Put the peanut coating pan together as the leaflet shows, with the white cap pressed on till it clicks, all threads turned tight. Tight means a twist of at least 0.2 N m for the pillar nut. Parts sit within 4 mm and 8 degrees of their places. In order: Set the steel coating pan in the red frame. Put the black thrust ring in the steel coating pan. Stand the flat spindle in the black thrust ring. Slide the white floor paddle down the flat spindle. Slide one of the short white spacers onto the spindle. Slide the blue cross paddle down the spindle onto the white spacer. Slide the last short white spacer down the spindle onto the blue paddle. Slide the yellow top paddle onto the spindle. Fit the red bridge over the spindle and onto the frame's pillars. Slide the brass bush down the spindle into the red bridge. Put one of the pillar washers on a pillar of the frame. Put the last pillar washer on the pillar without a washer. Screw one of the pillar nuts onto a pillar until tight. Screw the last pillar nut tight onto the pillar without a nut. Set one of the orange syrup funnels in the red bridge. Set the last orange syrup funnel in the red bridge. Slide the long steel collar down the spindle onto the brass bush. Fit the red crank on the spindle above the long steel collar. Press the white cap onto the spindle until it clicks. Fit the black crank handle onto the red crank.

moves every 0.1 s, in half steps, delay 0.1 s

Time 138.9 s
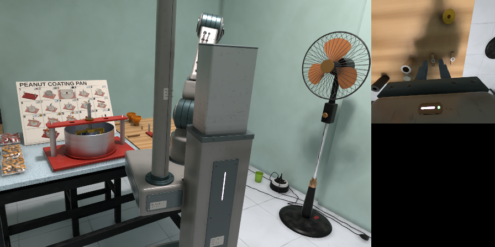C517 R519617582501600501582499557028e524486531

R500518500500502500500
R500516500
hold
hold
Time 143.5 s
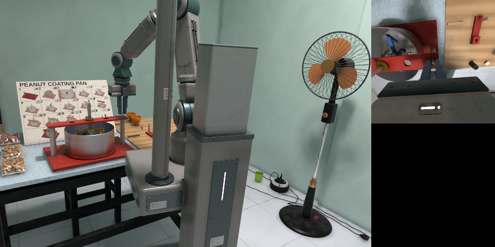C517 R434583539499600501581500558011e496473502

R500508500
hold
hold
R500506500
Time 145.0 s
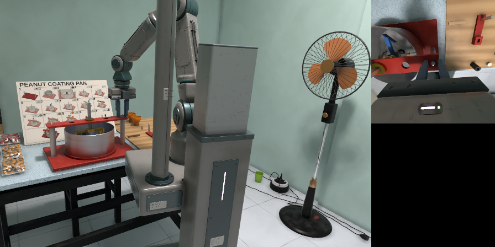C517 R434586539499600501581500558025e495474504

R505466503
R524460512
R547470524
R576496537
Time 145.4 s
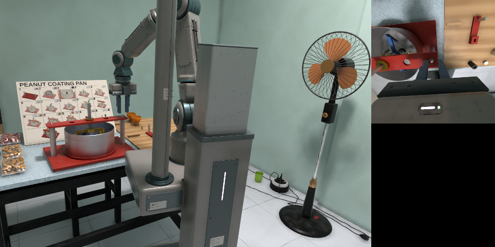C517 R437579541499600502581500558025e499472498

R596524550500502500500
R607538556
R609538556
R609538556
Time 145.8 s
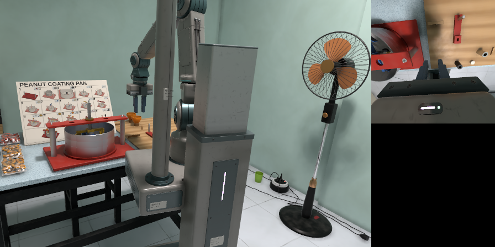C517 R461585553499600502582500558025e503471498

R607538556
R607538556
R609538556
R609538556500502498500
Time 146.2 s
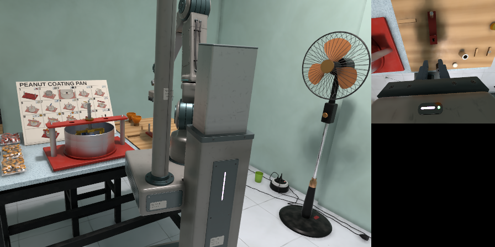C517 R481593564499600502582500558025e508473507

R607538556
R607538556e548524554
R607538556502500500503
R607538556
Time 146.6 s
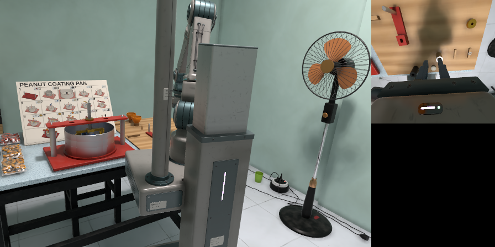C517 R505601576500600501582499557025e518478519

R605538555
R596542548
R578546541
R547544526
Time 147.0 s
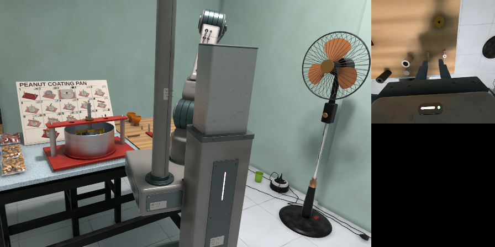C517 R526610587500600501582499557028e529486530

R518538511
R502522502
R500506500500502500500
hold
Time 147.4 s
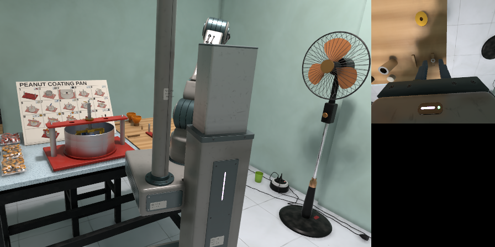C517 R530616590501600501582499557028e530490533

hold
R498508500
R498514500
R500518500
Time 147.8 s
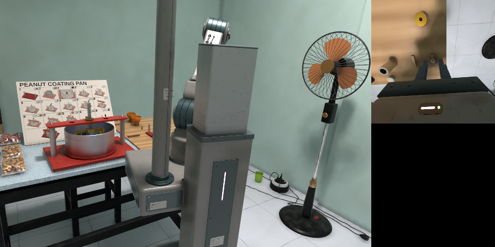C517 R530618590500600501583499556028e530490534

R500516500
hold
R500502500
hold
